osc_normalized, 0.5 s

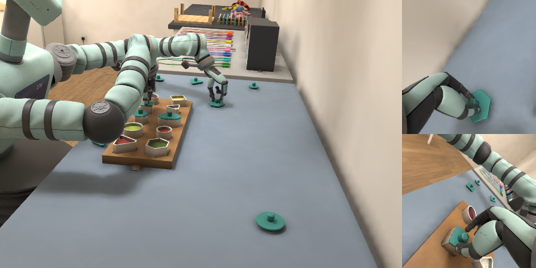R 457 151 64, 0 0 -100, 4 100 0, 16, tips 13 19 104, 13 59 105, 5 37 62. L 665 316 23, 0 0 -100, -95 32 0, 3, tips 13 -29 105, 13 -51 105, 6 -37 59. Base. Camera 702 -926 463, -6 90 -42, 99 9 5

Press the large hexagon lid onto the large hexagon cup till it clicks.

[0.009, -0.086, 0.187, -0.002, 0.001, -0.013, 0.60, 0.000, 0.000, 0.000, 0.000, 0.000, 0.000, 0.000, 0.001, 0.006, -0.024, -0.077, 0.339, -0.002, 0.000, -0.022, 1.00, 0.000, 0.000, 0.000, 0.000, 0.000, 0.000, 0.000, 0.000, 0.000, 0.000, 0.000, 0.000]
